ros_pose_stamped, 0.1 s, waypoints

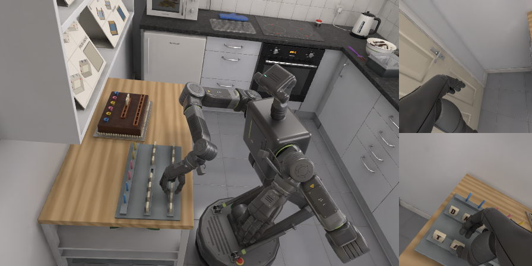R 512 135 76, 8 19 -98, 97 -26 3, 20, tips 15 29 125, 23 64 126, 6 65 125, -10 40 66, -22 39 59. L 343 433 258, 0 -1 -100, -91 -42 0, 96, tips 15 12 123, 21 -106 124, 4 -106 125, -13 -107 122, -28 -104 102. Base. Camera 726 831 999, -30 -71 -64, -95 28 12
right_pose: {position: {x: 0.5119, y: 0.1353, z: 0.0762}, orientation: {x: -0.788, y: -0.607, z: -0.091, w: 0.051}}
right_gripper: {position: 0.0204}
right_thumb: {thumb_x: 0.0146, thumb_y: 0.0290, thumb_z: 0.1246}
right_index: {index_x: 0.0234, index_y: 0.0643, index_z: 0.1258}
right_middle: {middle_x: 0.0063, middle_y: 0.0646, middle_z: 0.1254}
right_ring: {ring_x: -0.0099, ring_y: 0.0402, ring_z: 0.0658}
right_little: {little_x: -0.0217, little_y: 0.0395, little_z: 0.0592}
left_pose: {position: {x: 0.3432, y: 0.4326, z: 0.2582}, orientation: {x: 0.843, y: -0.538, z: 0.003, w: 0.004}}
left_gripper: {position: 0.0960}
left_thumb: {thumb_x: 0.0151, thumb_y: 0.0120, thumb_z: 0.1231}
left_index: {index_x: 0.0211, index_y: -0.1057, index_z: 0.1242}
left_middle: {middle_x: 0.0040, middle_y: -0.1062, middle_z: 0.1253}
left_ring: {ring_x: -0.0125, ring_y: -0.1069, ring_z: 0.1215}
left_little: {little_x: -0.0281, little_y: -0.1044, little_z: 0.1022}
base: {forward: 0.0000, left: 0.0000, turn_left: 0.000}

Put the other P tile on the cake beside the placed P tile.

right_pose: {position: {x: 0.5114, y: 0.1350, z: 0.0680}, orientation: {x: -0.788, y: -0.607, z: -0.091, w: 0.051}}
right_gripper: {position: 0.0211}
right_thumb: {thumb_x: 0.0146, thumb_y: 0.0283, thumb_z: 0.1247}
right_middle: {middle_x: 0.0063, middle_y: 0.0648, middle_z: 0.1255}
right_ring: {ring_x: -0.0099, ring_y: 0.0401, ring_z: 0.0658}
right_little: {little_x: -0.0216, little_y: 0.0395, little_z: 0.0593}
left_pose: {position: {x: 0.3432, y: 0.4330, z: 0.2580}, orientation: {x: 0.842, y: -0.540, z: -0.001, w: 0.002}}
base: {forward: -0.0002, left: -0.0006, turn_left: -0.001}
